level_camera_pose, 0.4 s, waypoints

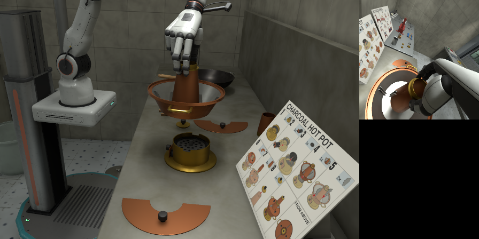R 38 254 1013, -2 100 -2, -39 -2 -92, 66, tips 22 23 177, 34 110 178, 8 110 178, -15 61 79, -31 59 72. Base. Camera 593, 2 41 91, 100 -4 0
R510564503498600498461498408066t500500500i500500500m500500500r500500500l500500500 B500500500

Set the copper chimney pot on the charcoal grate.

R515578490498600497451497413052t503540491i498480497m500481495l501500500
